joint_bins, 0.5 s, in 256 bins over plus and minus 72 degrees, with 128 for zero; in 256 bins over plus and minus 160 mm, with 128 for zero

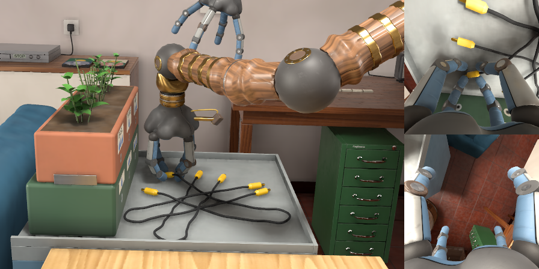R joints 62 83 -85 113 69 -87 152, 713 -341 289, 32 -5 -95, -22 -98 -2, 195, tips 0 -110 179, 109 0 179, 0 109 179, -109 0 179. L joints 30 60 -86 81 63 -83 14, 735 72 22, 2 -11 -99, -80 59 -8, 32, tips 0 26 179, 26 0 179, 0 -26 178, -26 0 179. Torso joints 361. Camera 495 1308 510, 13 -95 -30, -99 -14 3

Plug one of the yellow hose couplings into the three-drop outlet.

128 128 128 128 128 128 128 255 128 128 128 128 128 128 128 128 128 128 128 128 128 129 128 125 132 129 108 35 128 124 128 124 128 128 128 131 127 131 128 128 128
